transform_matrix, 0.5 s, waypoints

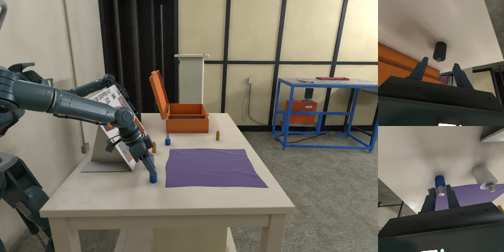R 631 8 48, 39 16 -91, -37 93 0, 25. L 310 660 95, 42 39 -82, -68 73 -1, 62. Base. Camera 855 -703 441, -13 94 -31, 99 14 1
right matrix: -0.841 -0.375 0.391 0.631 -0.340 0.927 0.158 0.008 -0.421 0.000 -0.907 0.048; gripper: 0.025
left matrix: -0.594 -0.684 0.424 0.310 -0.561 0.730 0.391 0.660 -0.577 -0.005 -0.817 0.095; gripper: 0.062
base: 0.000 0.000 0.000

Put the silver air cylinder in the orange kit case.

right matrix: -0.841 -0.375 0.390 0.631 -0.340 0.927 0.158 0.007 -0.421 0.000 -0.907 0.072
